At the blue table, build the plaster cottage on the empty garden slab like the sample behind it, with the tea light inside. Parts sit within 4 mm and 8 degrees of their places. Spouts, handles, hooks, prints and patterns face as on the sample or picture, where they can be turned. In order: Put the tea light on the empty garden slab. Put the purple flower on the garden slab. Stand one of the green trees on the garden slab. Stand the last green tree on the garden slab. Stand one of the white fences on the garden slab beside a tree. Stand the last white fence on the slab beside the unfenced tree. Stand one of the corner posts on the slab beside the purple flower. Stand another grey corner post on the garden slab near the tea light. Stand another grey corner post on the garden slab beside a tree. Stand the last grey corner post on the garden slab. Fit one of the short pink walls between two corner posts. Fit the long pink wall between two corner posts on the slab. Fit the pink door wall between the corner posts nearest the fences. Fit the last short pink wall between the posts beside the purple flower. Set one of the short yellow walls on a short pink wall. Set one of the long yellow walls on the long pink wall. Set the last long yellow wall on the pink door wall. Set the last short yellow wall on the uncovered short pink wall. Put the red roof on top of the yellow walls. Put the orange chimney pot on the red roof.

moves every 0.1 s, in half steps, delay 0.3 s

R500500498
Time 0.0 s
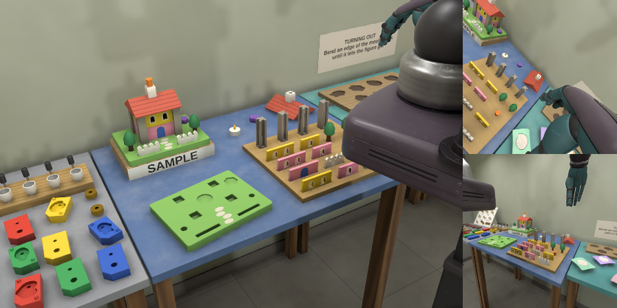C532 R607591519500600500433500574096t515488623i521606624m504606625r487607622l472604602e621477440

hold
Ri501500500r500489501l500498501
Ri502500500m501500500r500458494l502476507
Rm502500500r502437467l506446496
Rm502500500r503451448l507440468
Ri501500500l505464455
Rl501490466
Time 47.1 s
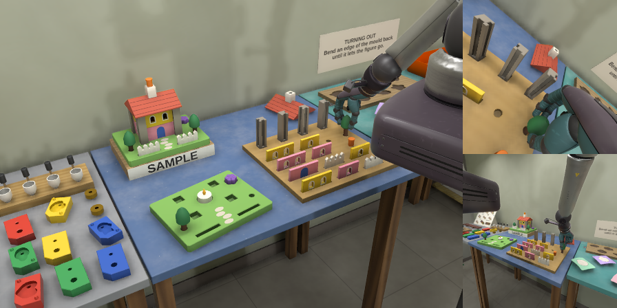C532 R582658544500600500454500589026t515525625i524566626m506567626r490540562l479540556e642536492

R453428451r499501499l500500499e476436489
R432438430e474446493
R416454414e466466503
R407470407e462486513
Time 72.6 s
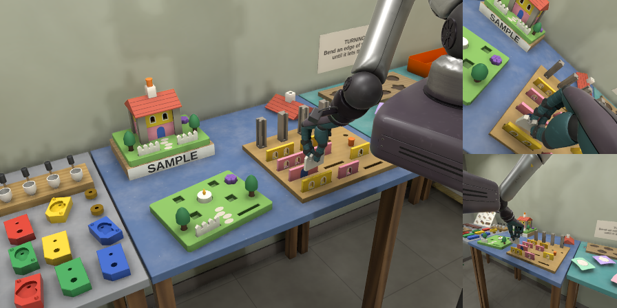C532 R543644475500600500447500585003t515537625i524555626m506556625r490541559l478540554e598528502

R376502431e379538473
R382512435500494502500e387544467
R394526441500494502500e397550465
R423544456e419556470
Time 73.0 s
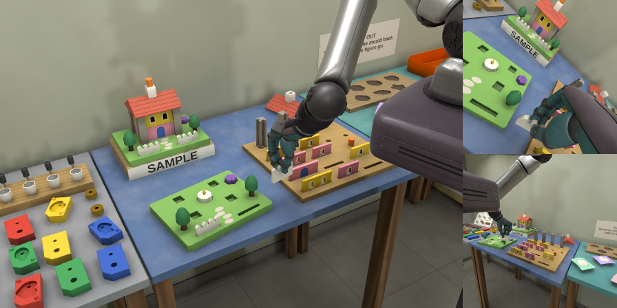C532 R522644464500600500444500583003t515537625i524555626m506556625r490541559l478540554e576535501

R451556471e441556478
R478552487e468550487
R492540494
R500522498
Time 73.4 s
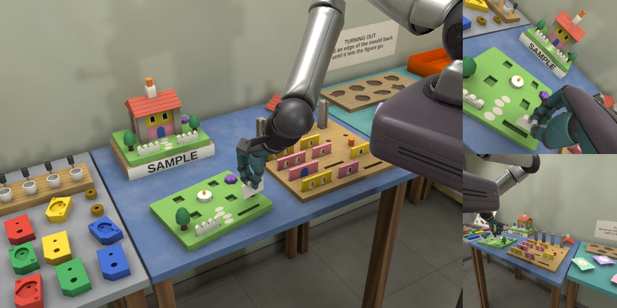C532 R505649455500600500441500581003t515537625i524555626m506556625r490541559l478540554e558542496

hold
hold
hold
hold
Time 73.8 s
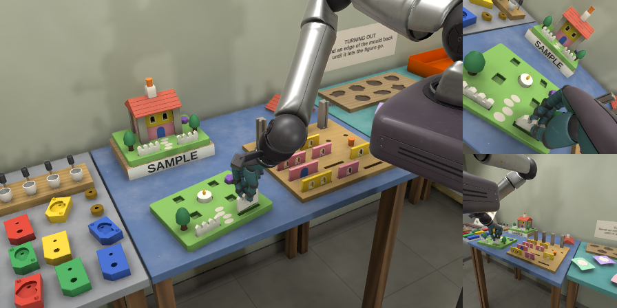C532 R503656454500600500441500581003t515537625i524555626m506556625r490541559l478540554e554549494

hold
hold
R504498502
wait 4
R504502500500504500500
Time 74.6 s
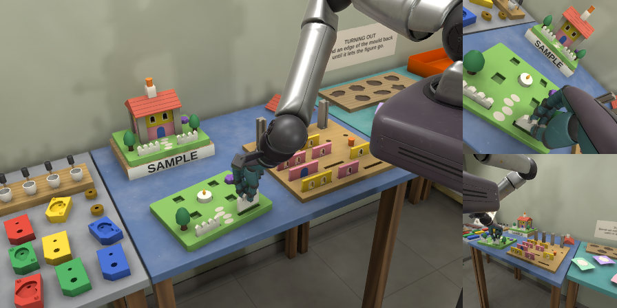C532 R503656454499600500441500581003t515537625i524555626m506556625r490541559l478540554e554549494

R504506498500506500500
R504508498500506500500
R502508498
R502508500
R502508500
R502510500
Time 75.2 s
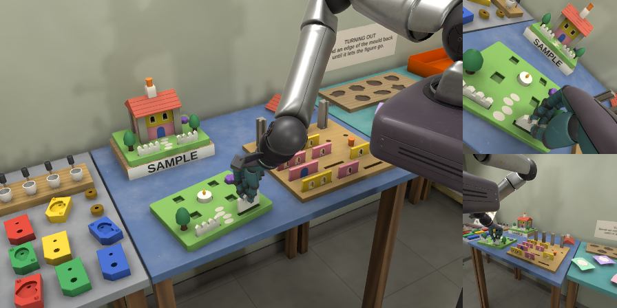C532 R503657454499600500443500582003t515537625i524555626m506556625r490541559l478540554e554550494

R502510500
R502512500
R502512500
R504512500
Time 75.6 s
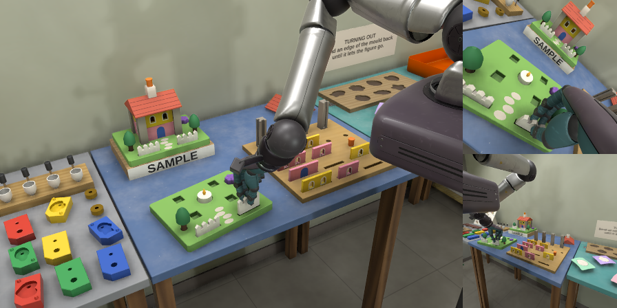C532 R503658454500600500444500583003t515537625i524555626m506556625r490541559l478540554e553552494

R502512500
hold
hold
hold
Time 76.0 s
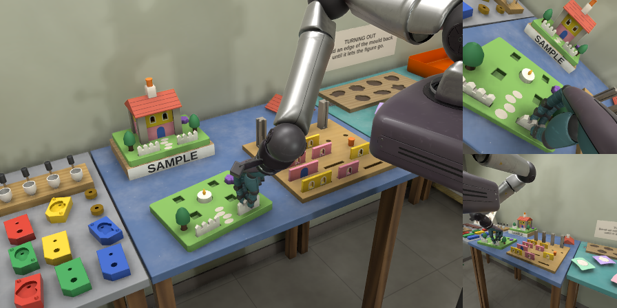C532 R503661454500600500444500583003t515537625i524555626m506556625r490541559l478540554e553553494

Rt501506499i499496499
Rt500502500i500499500m500499500
Rt500499500i500501500m500501500
Rt500497500i500503500m500504500
Rt500495500i500505500m500506500
Rt501485499i499516499m500516500r500500502l500500502
Rt501485499i500517499r500500503
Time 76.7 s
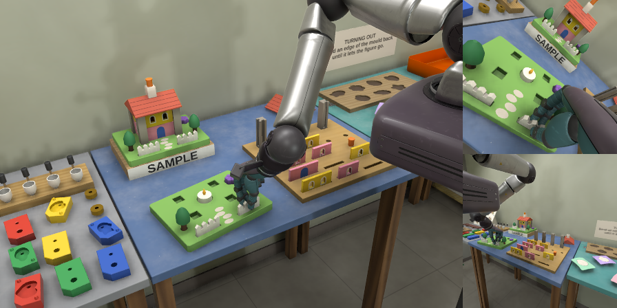C532 R503661454500600500444500583005t514536625i524555626m506557626r490541559l478540554e552554493

Rt500490499i500512499r500500504
Rl500500502
Rr500500502
Rr500500502l500500502
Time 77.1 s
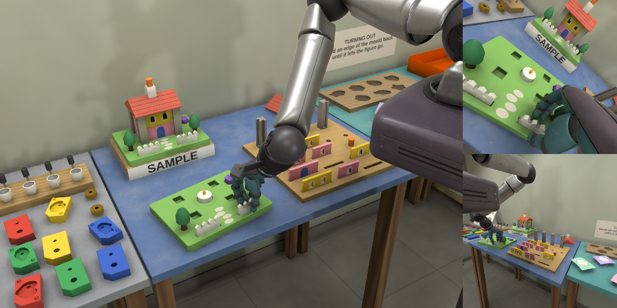C532 R503662454500600500444500583026t515526625i524566626m506568626r490541560l478540555e552554493

R504490498
R504480498
R502460500r500499501l501500501e512478506
R502440504
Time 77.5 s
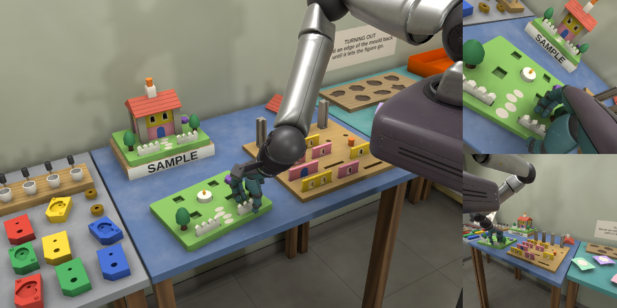C532 R503662454500600500444500583039t515519624i524574625m506574625r490541564l478540558e552554493

R504416512l501499501
R507400528500502500500
R512404556500504500500e567408520
R516418584500504500500e589414524
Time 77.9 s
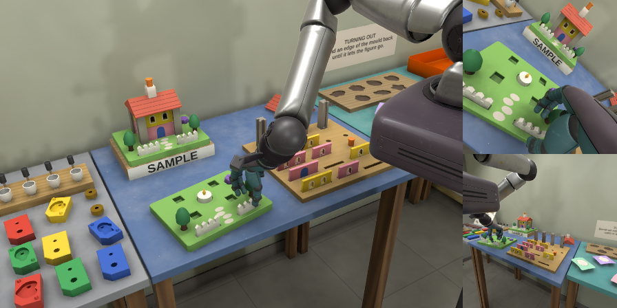C532 R503655455499600500444500583039t515519624i524574625m506574625r490540566l479540559e554551494

R521446609500504500500e599430525
R524470627500506500500e599446521
R524486635500506500500e595460517
R524492637500506500500e586468512
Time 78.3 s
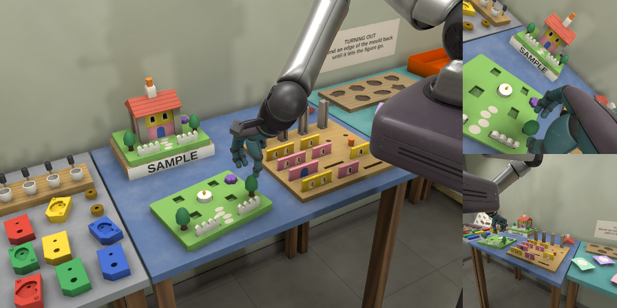C532 R505640464499600500445500584039t515519624i524574625m506574625r490540566l479539559e563536497

R524494637500506500500e578472508
R524494637500506500500e568476504
R524494637500506500500e556480500
R524494637502506500500e550484501
